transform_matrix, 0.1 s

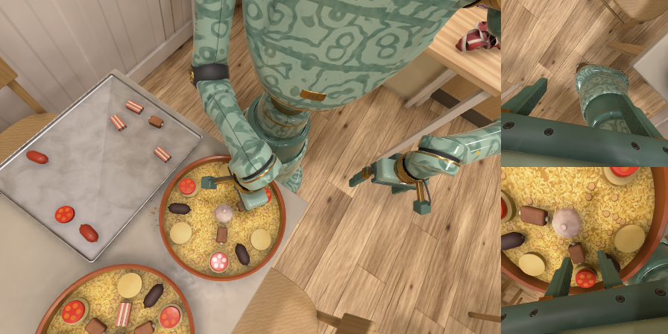R 372 -121 858, 1 1 -100, -87 -49 -1, 39. L 302 218 890, -1 -1 -100, 0 -100 1, 110. Base. Camera 554 -181 1518, -36 10 -93, -12 98 15
right matrix: 0.492 -0.870 0.009 0.372 -0.870 -0.492 0.006 -0.121 -0.001 -0.011 -1.000 0.858; gripper: 0.039
left matrix: 1.000 -0.001 -0.005 0.302 -0.001 -1.000 -0.007 0.218 -0.005 0.007 -1.000 0.890; gripper: 0.110
base: 0.000 0.000 0.000

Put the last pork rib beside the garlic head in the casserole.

right matrix: 0.391 -0.920 0.001 0.343 -0.920 -0.391 0.007 -0.160 -0.006 -0.004 -1.000 0.867
left matrix: 1.000 -0.001 -0.004 0.301 -0.001 -1.000 -0.006 0.217 -0.004 0.006 -1.000 0.890
base: 0.000 0.000 0.001
